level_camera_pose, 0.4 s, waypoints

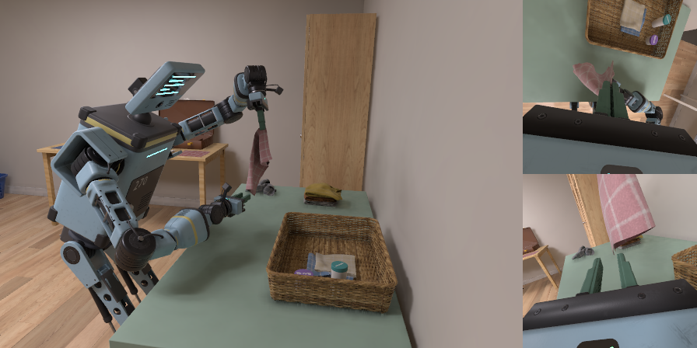R -62 460 1408, 53 -4 85, 85 0 -53, 26. L 7 188 1429, 15 93 -34, -23 -31 -92, 2. Base. Camera 622, 0 25 97, 100 -1 0
R485615602553496585585500447026 L502547607515593466477469408002 B500500500

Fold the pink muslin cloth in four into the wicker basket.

hold
